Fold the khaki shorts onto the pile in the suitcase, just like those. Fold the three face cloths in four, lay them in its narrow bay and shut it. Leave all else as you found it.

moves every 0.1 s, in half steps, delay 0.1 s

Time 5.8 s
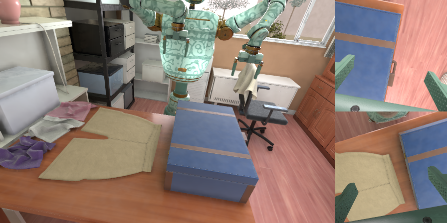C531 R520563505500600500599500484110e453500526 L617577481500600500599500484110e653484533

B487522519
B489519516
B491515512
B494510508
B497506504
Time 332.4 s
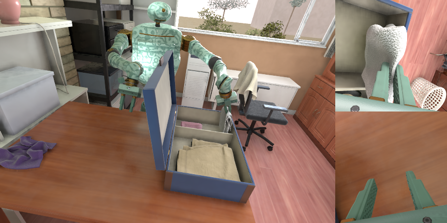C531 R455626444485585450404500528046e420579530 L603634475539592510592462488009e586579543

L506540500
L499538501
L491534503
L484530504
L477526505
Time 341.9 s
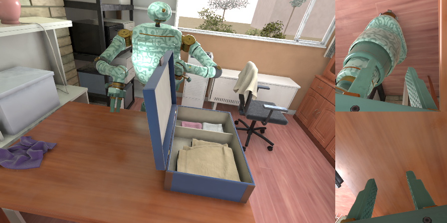C531 R435639459493588452534547581046e394597542 L521642550495598520439513422047e592602559

R473508503500518492500 L443510523501536513500
R473508503499518493500 L443510523501536513500
R474508502497518491500 L441508522501538513500
R474508502499518490500 L443508521501538513500
R473508503500518492500 L446508518500534511500e446532495
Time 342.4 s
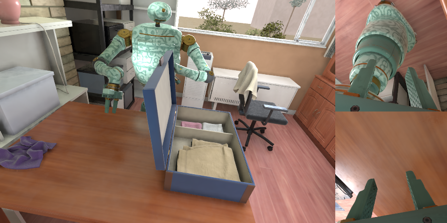C531 R428642460492588453551544574046e391599545 L505645556492597524415506448047e578610554

R469510505500520492500e486498508 L447508514498532510500e446530498
R463512504499524490500 L453508503493528507500
R460512504499528487500 L458508493490522504500
R456516505501532486500 L463510480484516501500
R450516505499534484500 L464510473480514499500
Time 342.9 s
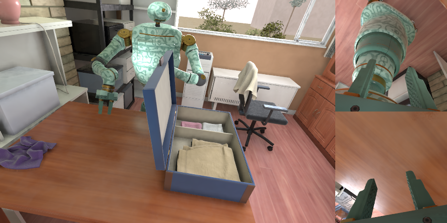C531 R420644460491589455568539562046e388599547 L493647557493597522404500471047e567614553

R449516504499536484500 L466508469479512498500
R450516505499536484500 L467508468479512498500
R449518507499536484500 L467508468479512498500e460510499
R450518505499536484500 L467508468480510499500
R449516504501536483500 L467508468480510499500
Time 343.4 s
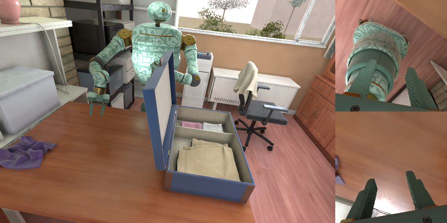C531 R406650461489590458590527533046e383601551 L483650548497600504401498484047e554616550

R449514504499536484500 L467506468479512498500
R450516505499536484500 L466508469479512498500e466502499
R452518507498534483500 L466508469479512498500e470496495
R450518505499534484500 L467506468479512498500e470498498
R450516505499536484500 L464506468480512499500e469504505
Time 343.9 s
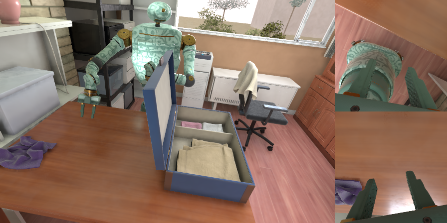C531 R392655462490592461599512502046e380602554 L475652539500599486400499495047e545616550

R453514505499534484500 L467506470480510499500
R457512504499530487500 L473504474482510501500
R470510503500522492500 L479504481487508501500
R483506502500514494500 L488502490492504500500
R493502501 L494500497
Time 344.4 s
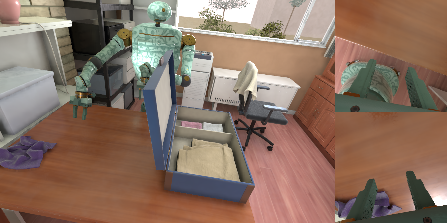C531 R382658463490593464597501476046e379602555 L468653532499596472400500503047e540617551

hold
L500500500
hold
hold
B503493503
B507482508
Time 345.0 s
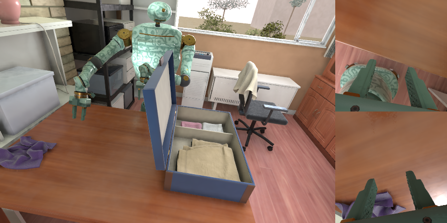C531 R381659463490593464597500474046e379602554 L467653531499596471400500503047e539617551

B513468515
B518458519
B522449523
B524444526
B525442527
